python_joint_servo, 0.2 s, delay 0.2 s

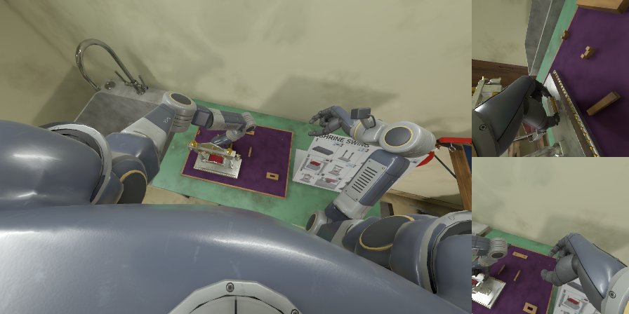R joints 40 14 -22 120 41 -96 13, 432 -174 364, 0 54 -84, 100 0 0, 19, tips 15 23 125, 15 70 126, 6 43 74, -10 40 66, -21 39 60. L joints 4 55 -113 42 75 -98 130, 371 170 73, -53 0 -85, 1 -100 -1, 24, tips 13 -19 124, 14 -72 125, 6 -45 63, -10 -43 56, -22 -42 51. Torso joints 807. Base. Head 13 68. Camera 88 12 823, 36 9 -93, 23 -97 0
right.servo_j([0.704, 0.241, -0.390, 2.101, 0.723, -1.677, 0.225])
right.gripper.move(0.019)
right.move_thumb(0.015, 0.023, 0.125)
right.move_index(0.015, 0.070, 0.126)
right.move_middle(0.006, 0.043, 0.074)
right.move_ring(-0.010, 0.040, 0.066)
right.move_little(-0.021, 0.039, 0.060)
left.servo_j([0.075, 0.967, -1.966, 0.737, 1.312, -1.714, 2.271])
left.gripper.move(0.024)
left.move_thumb(0.013, -0.019, 0.124)
left.move_index(0.014, -0.072, 0.125)
left.move_middle(0.006, -0.045, 0.063)
left.move_ring(-0.010, -0.043, 0.056)
left.move_little(-0.022, -0.042, 0.051)
torso.move(0.807)
base.move(0.000, 0.000, 0.000)
head.move(0.233, 1.192)

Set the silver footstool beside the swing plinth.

right.servo_j([0.703, 0.243, -0.391, 2.099, 0.722, -1.677, 0.228])
right.move_index(0.015, 0.069, 0.126)
right.move_middle(0.006, 0.044, 0.074)
right.move_little(-0.021, 0.039, 0.059)
left.servo_j([0.068, 0.962, -1.965, 0.722, 1.311, -1.708, 2.264])
left.gripper.move(0.010)
left.move_thumb(0.017, -0.022, 0.124)
left.move_index(0.015, -0.068, 0.125)
left.move_middle(0.006, -0.044, 0.067)
left.move_ring(-0.010, -0.041, 0.060)
left.move_little(-0.021, -0.040, 0.055)
